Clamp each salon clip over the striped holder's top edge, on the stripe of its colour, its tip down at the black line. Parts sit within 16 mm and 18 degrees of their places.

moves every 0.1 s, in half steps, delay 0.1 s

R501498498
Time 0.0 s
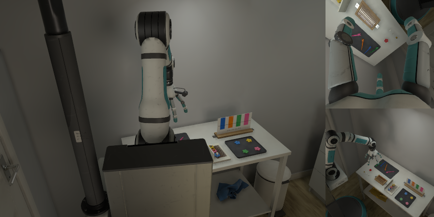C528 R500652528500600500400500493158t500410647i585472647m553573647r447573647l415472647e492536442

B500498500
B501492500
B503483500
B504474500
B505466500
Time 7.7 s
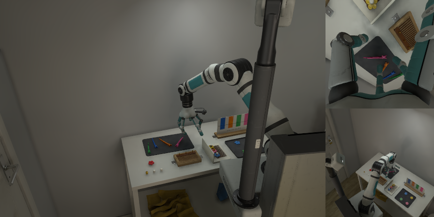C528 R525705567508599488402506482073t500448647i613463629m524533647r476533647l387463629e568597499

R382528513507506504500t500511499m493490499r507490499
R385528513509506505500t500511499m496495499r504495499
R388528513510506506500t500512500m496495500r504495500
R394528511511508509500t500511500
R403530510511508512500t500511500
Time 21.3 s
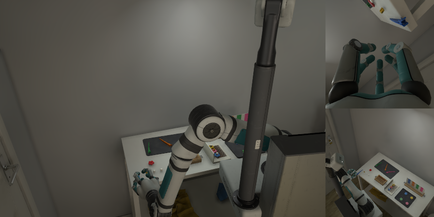C528 R466709477463513592409477466032t500472646i521493645m513518645r487518645l479493644e532608427

Rt500501501i504499502m503504502r497504502l496498502
R503510500
R502530501
R502554501m502503501l496499501
R502574501500502500500i502499500r499501500
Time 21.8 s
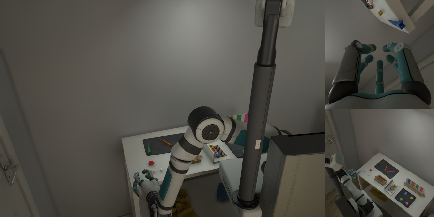C528 R466714477463513592409477466038t500473647i525492647m516522647r484522647l475491647e529614426

R500580506
R497570516
R495550525
R495528527
R498512522
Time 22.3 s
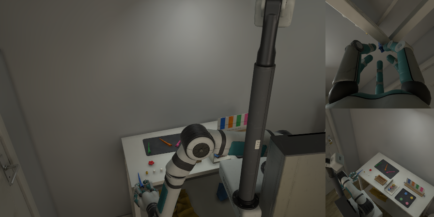C528 R465732480464512593408478467039t500473647i526491647m516522647r484522647l474491646e524629428

R499504510
R500500503
hold
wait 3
R501498498
hold
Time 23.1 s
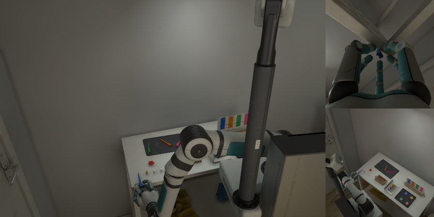C528 R464733482464513592408478467039t500473647i526491647m516522647r484522647l474491646e523630429

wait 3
R502498501
hold
hold
R502498501
hold
hold
R502498501t500504500i497501500m497497500r502497500l503501500
Rt500507500i493502500m495494500r504494500l506502500
Rt500510500i491503500m497495500r506492500l509503500
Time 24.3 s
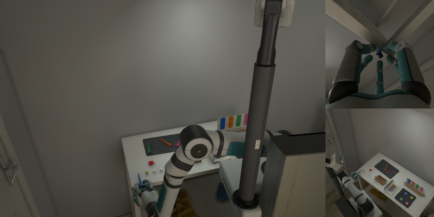C528 R464733482464513592408478467033t500476647i524492647m514520647r485520647l476492647e523630429

R502498501t500505500i495502500m497495500r503496500l505502500
R502498501500500503500t500505500i495502500m497496500r503495500l505502500
Rt500503498i496501498m497496498r502497498l503501498
R502498501500500500500t500506497i492502496m495493496r505493496l508503496
Rt500500499i499500500m499499500r501500500l501500500
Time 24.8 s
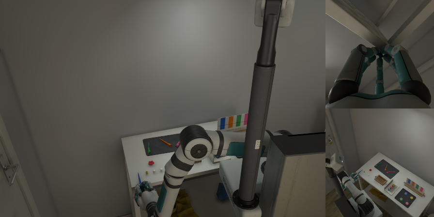C528 R464733483464512592408477467016t500484645i515495645m510513646r491513645l485495645e523630429

Rt500502499i497501499m497497498r502497499l503501499
Rt500506497i494502497m495493496r504494496l505502497
Rt500508497i491503495m493490494r507491494l509503495
Rt500508497m494492495
Rt500508496i496501498m495493496r505494496l504501498
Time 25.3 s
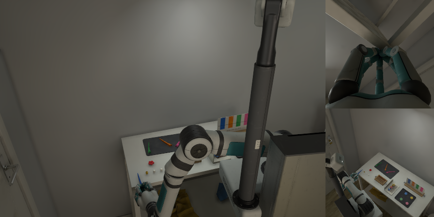C528 R464733483464512592408477467012t500484646i510497643m508511645r492510644l491497642e523630429

Rl502500499
Rt500507496i497500499m496494496r504495497l501499500
Ri498500499m497495496
Rm497495497r503496498l500499500
Rt500506497
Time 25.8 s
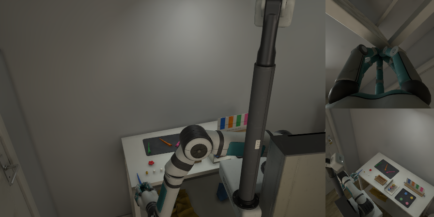C528 R464733483464512592408477467013t500484646i510497643m508511645r492511645l490497643e523630429

hold
R502486501t500511494i494501496m494491494r506492494l506500497
R502462504t500514492i490502494m492488491r509488491l510502494
R499444510i490502494m492488491
R497442519
R497456519
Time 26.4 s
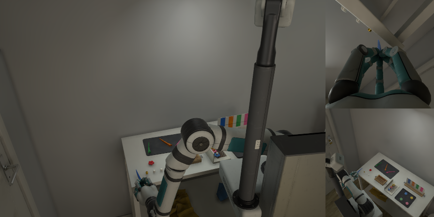C528 R463723485464512592408477467011t500485646i509497643m508510644r492510644l491497642e526621431

R499480510l509501495
hold
Rt500515491i491501495m493488492
R503498500
Rt500518489i487503492m490485490r511486489l513502492
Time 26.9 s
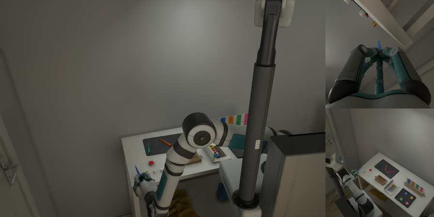C528 R463720486464512592408477467011t500485646i509497643m508510644r492510644l491497642e526619432

Rt500518488i486503491m490484488r511485488l513502491
Rt500519488l514502491
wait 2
Rt500521486i483504488m488482486r513482485l517503488
Ri482504488m488481485
Rt500522485i482504487
hold
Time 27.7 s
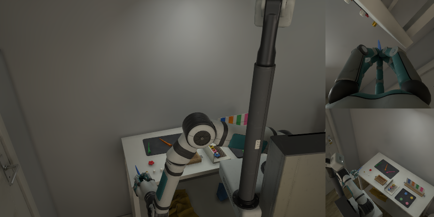C528 R463720486464512592408477467010t500485646i509497643m507510644r493510644l491497642e526619432

hold
Rt500524483i479504485m486479482r514480482l520503485
Ri479505484r514479481l521503484
Rt500525482
hold
hold
Rt500527480i476505481m485476479r516477479l524504481
Rt500527479r516477478
Ri475505480m485476478l524504480
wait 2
Rt500527480i499500500m485476479l497499503
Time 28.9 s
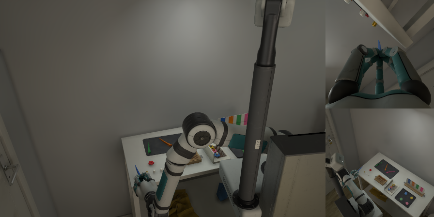C528 R463720486464512592408477467010t500485645i509497643m507510644r493509644l491497642e526619432

Rl496498504
Rl494498504
Ri499501500l495498504
Ri499501499l499500500
Rl502501498
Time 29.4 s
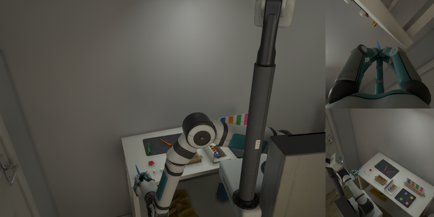C528 R463720486464512592408477467009t500485645i510496643m507509644r493509644l486495647e526619432

hold
hold
hold
Ri503499500l505502500
Ri505498500
Ri506498500l504501500
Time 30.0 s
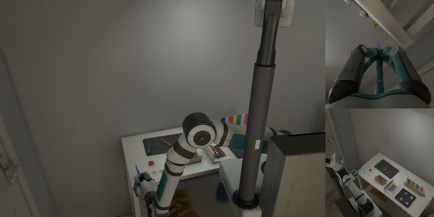C528 R463720486464512592408477467009t500485645i511496642m507509644r493509643l489496646e526619432

Rl502501501
Ri500500501m484477479l503501500
Ri497501500l504501500
hold
hold
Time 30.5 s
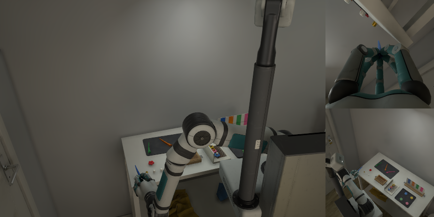C528 R463720486464512592408477467009t500485646i514495643m508508644r494509643l490497648e526619432

hold
Ri498501500l496499500
Ri496502500l493498501
hold
Ri495503499l497499501
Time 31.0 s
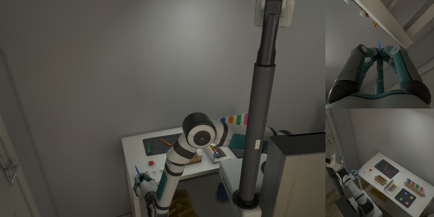C528 R463720486464512592408477467009t500485646i512495644m508508644r494509643l487496648e526619432

Ri495503497l502500500
Ri496503496
hold
hold
hold
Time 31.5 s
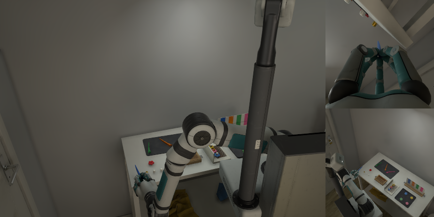C528 R463720486464512592408477467009t500485646i511496643m508508644r494509643l487496648e526619432

Ri504499500l501501500
Ri505498499
Ri507498500l501501499
Ri503499500
Ri499500501
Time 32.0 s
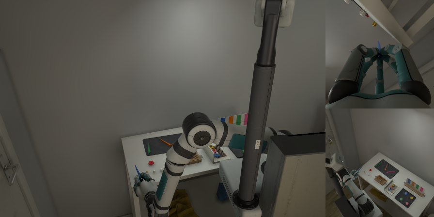C528 R463720486464512592408477467009t500485646i517494642m508508644r494509643l488496648e526619432

Ri497501500
hold
hold
hold
R504514495
R505530488
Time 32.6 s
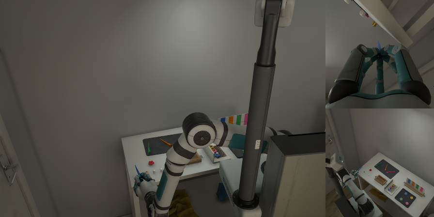C528 R463721486464512592408477467009t500485646i515495643m508508644r494509643l488496648e526620432

R504540485
R504542485
R505538491
R503528497
R502514501
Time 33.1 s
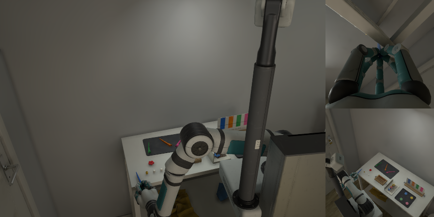C528 R464731482464512592408477467009t500485646i515495643m508508644r494509643l488496648e523629429

hold
hold
Rt500522486m487482485r511483485
Rt500508496m495494496r504494496
Rt500499500i501500500m500500501r500500501
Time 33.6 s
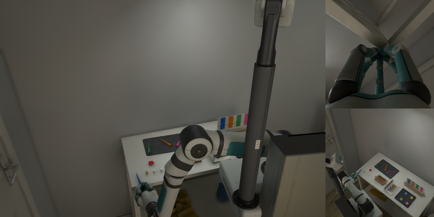C528 R464733482464512592408477467010t500484646i515495643m508508644r494509643l488496648e523630429

Rm500501500r500501500l499500500
Rt500500499i502499500m500501499r500501499l498499500
Rm500500499r499501499
Rt500498499i503499500m502502499r498502499l496499500
Rt500493499i508498501m505508500r494507501l492498499
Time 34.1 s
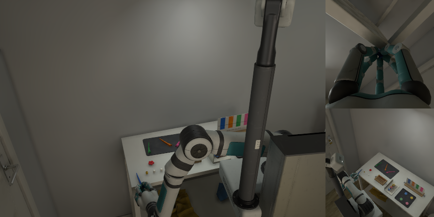C528 R464733482464512592408477467015t500481646i517494643m510510644r493511643l486495648e523630429

Rt500489500i512497503m508512501r492510502l488496499
Rt500493501i511497503m506510502r493509503
Ri507498503m503506502
hold
Ri500500501r499502501
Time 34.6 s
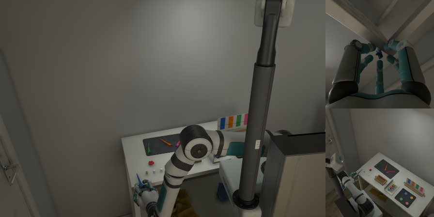C528 R464733482464512592408477467039t500472647i529490647m516522646r484522646l474492647e523630429

hold
Ri498501500
Ri498501500
Ri498501500
Rr499500500
hold
R503496497
R507486480496500499500
R511468465490500497500
R510428472
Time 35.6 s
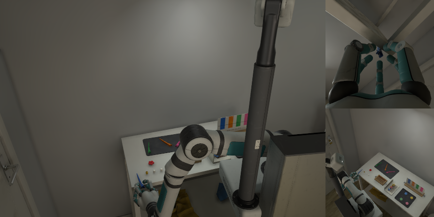C528 R465731479464515592408477468039t500472647i526492647m516522646r484522646l474492647e525624427

R505400488
R503408497
R503432500
R503464500500502500500
R502488501
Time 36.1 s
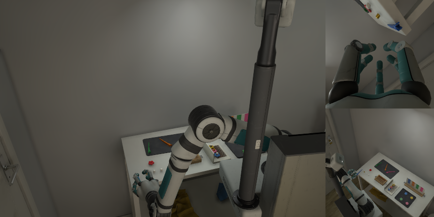C528 R466710476464517592408477468039t500472647i526492647m516522646r484522646l474492647e533607427

hold
hold
hold
hold
R503520500502496501500
R506546500504492501500
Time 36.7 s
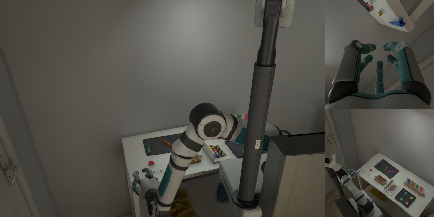C528 R466710476464517592408477468039t500472647i526492647m516522646r484522646l474492647e532608427

R508568499506490500500
R510578501506488502500
R505572509503490503500
R499558520502494501500
R494536526
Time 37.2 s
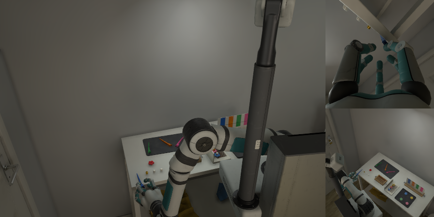C528 R467729477456513589411477459039t500472647i526492647m516522646r484522646l474492647e525625427

R494518523
R496506515
hold
R503498500
hold
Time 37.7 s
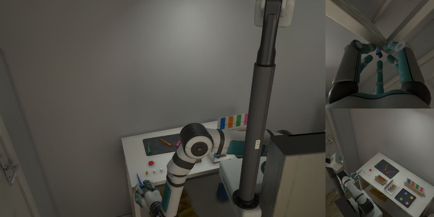C528 R465733481455512589412477459039t500472647i526492647m516522646r484522646l474492647e524628430

Rt500502500i499500500m499499500r501499500l502501500
Rt500505500i495501500m497496500r503496500l505502500
Rt500508500i492503500m495494500r505494500l508503500
Rt500506500i490503500m494492500r506492500l505501500
Rt500505500i495502500m497496500r503496500l506501500
Rt500505500i496501500m497496500r503496500l505501500
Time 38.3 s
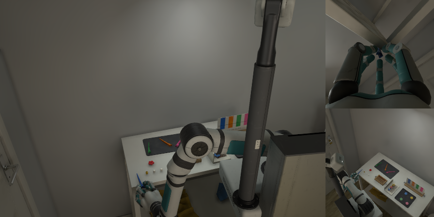C528 R465733481455513589412477459024t500480647i519494647m511516647r488516647l480494647e524628430

Rt500504499i495501498m498497498r503497498l506502498
Rt500501500i498501500m499499500r501499500l502501500
Rt500501500
Rl501500500
Rt500504498i495502497m497496497r503495497l506502497
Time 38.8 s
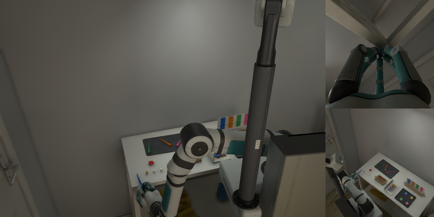C528 R465733481455513589412477459018t500483647i515495647m510514647r490514647l484495647e524628430

Rt500507497i491503495m494492495r506492495l509503495
Rt500504498i494502497m496495497r504495497l505502497
Ri498500499m498497498r503497498
Ri502499501m498498499r502498499l499499501
Rt500503498i503498501m499499499r501499499l498498501
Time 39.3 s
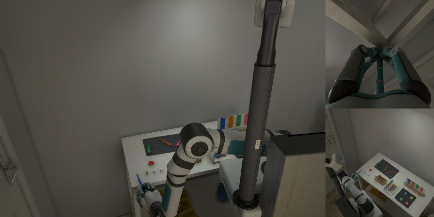C528 R465733481455513589412477459015t500484647i510497644m509512645r491512646l490497644e524628430

Rm499499500r501499500
Rt500502499r500499500l498498501
Rt500504499i498500500m498497499r502497499l501500500
R502494501t500506497i494502497m496494496r504494496l505502497
R500474503t500511494i488504493m492489492r508489492l511504493
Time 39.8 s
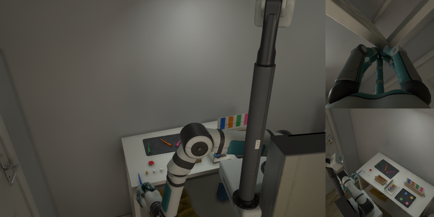C528 R465733481455513589412477459015t500484647i512496645m509513646r491512646l488496645e524627430

R499450507t500514492i486505491m490486490r510485489l515505491
R497440516t500514492i490502494l512503493
R495446522i492501495r510487490
R496468515
Rl511502493
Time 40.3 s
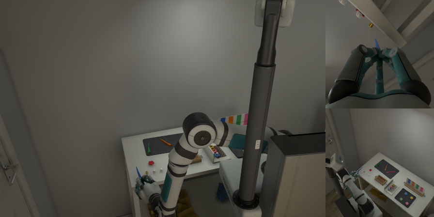C528 R464720485455513589412477459012t500484646i508498642m507511645r492511645l491497643e527616433

hold
hold
Rt500517490i489501494m490485489r511485489l514503491
Rt500518488i487502492m489483487r513484486l516503489
Rt500519488r513483486
Ri487502491
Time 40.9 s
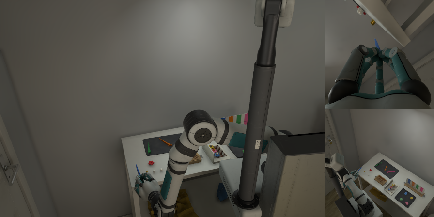C528 R464720485455513589412477459012t500484646i507498643m507511645r492510645l491497643e527617433

hold
hold
Rt500521486i484502489m489481485r514481484l519504486
Rt500522485i483502488m488481485r515481483l520505485
Rm491484488
Ri481503486m489484487r513485487l516502489
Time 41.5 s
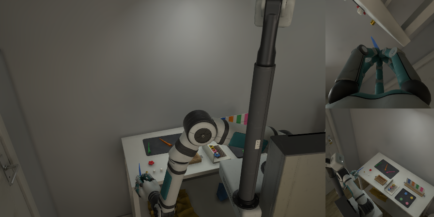C528 R464720485455513589412477459007t500485646i508498643m506508644r493507643l494498641e527617433

Rt500514492i486504490m491487490r509489491l510503493
Rt500513492i487504490m491488490
R503500500
R504514495t500514492
R506528490
